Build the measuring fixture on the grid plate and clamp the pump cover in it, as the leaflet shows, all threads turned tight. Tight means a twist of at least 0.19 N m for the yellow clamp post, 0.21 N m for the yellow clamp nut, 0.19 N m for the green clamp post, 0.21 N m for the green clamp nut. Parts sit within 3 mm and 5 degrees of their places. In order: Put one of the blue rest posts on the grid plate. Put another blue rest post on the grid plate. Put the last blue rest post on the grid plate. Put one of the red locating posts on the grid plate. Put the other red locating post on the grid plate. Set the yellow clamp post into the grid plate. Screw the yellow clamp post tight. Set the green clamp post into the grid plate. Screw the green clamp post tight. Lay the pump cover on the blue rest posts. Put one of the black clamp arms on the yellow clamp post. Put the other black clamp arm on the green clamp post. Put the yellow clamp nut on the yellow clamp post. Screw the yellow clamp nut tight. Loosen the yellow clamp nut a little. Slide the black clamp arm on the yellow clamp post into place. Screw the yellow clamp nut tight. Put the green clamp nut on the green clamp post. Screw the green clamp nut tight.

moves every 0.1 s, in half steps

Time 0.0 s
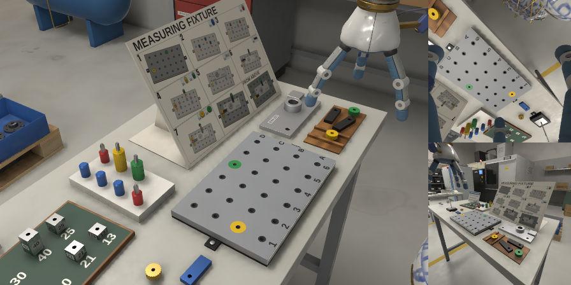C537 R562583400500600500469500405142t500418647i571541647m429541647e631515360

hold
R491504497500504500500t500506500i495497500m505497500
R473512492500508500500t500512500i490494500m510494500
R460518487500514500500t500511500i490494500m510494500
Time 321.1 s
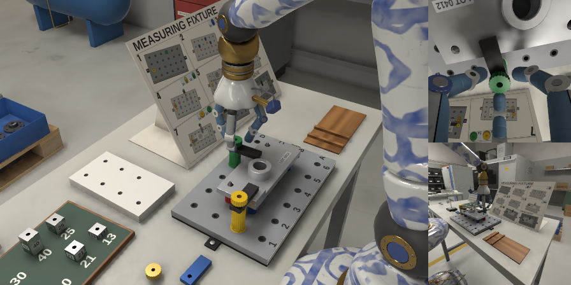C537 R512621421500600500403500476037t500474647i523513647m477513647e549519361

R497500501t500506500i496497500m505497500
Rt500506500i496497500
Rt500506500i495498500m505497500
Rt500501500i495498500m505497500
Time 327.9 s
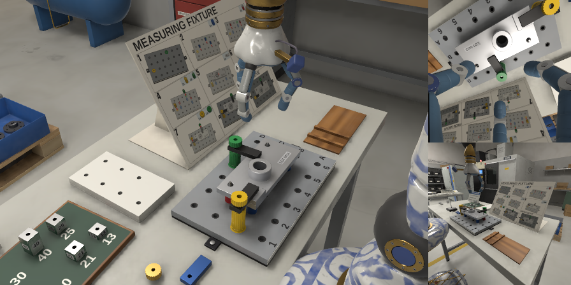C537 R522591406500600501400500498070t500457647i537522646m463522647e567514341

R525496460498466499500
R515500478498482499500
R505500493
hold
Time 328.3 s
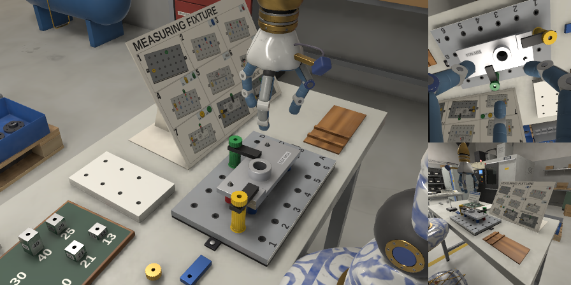C537 R526591400500600500402500481070t500457647i537522646m463522647e572514336

hold
hold
hold
hold
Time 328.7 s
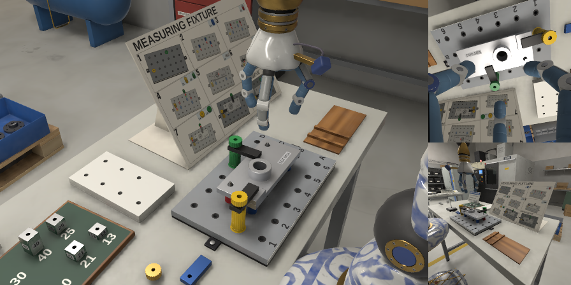C537 R526591400500600500402500481070t500457647i537522646m463522647e571514336

hold
hold
hold
hold
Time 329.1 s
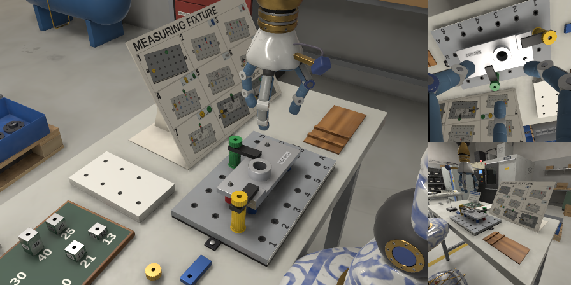C537 R526591401500600500402500481070t500457647i537522646m463522647e571514336

done
